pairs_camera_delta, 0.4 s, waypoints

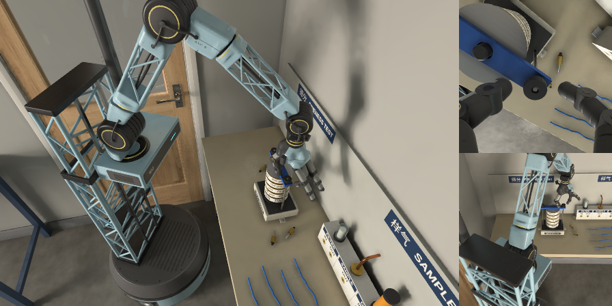R 221 89 1068, 2 70 71, 71 49 -50, 57, tips 0 -41 175, 30 120 161, 0 39 178, -30 123 159. Base. Camera 1093, -2 -70 -71

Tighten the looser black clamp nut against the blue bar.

position x=-3 y=-21 z=-23 grip=+1 thumb thumb_x=+0 thumb_y=-1 thumb_z=+0 index index_x=+0 index_y=+6 index_z=-5 middle middle_x=+0 middle_y=+0 middle_z=+0 ring ring_x=+0 ring_y=+2 ring_z=-2 | base forward=+0 left=+0 turn_left=+0.0
